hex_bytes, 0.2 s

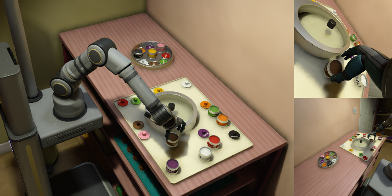R 164 1078 967, 0 100 0, 72 0 69, 62, tips 13 2 105, 18 77 106, 3 77 105. Base. Camera 1141, 3 67 74, 100 -5 0

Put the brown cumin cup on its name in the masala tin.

80C7F68B67EA8147FF4207FF81C8008017F18007FF7D7800800800800
